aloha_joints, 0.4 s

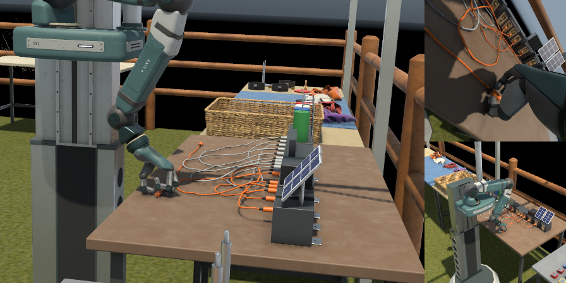R joints -76 85 125 -68 -13, 127 300 0, 14 -1 -99, 6 100 0, 11, tips 18 29 107, 17 65 108, 6 44 74. Torso joints 878. Base. Camera 1705 614 498, -97 -11 -21, -12 99 4
[-1.329, 1.485, 2.189, -1.188, -0.230, 0.11, 0.018, 0.029, 0.107, 0.017, 0.065, 0.108, 0.006, 0.044, 0.074, 0.878, 0.000, 0.000, 0.000]

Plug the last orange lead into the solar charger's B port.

[-1.336, 1.500, 2.175, -1.193, -0.225, 0.09, 0.018, 0.031, 0.106, 0.018, 0.062, 0.108, 0.006, 0.044, 0.074, 0.878, 0.000, 0.000, 0.000]
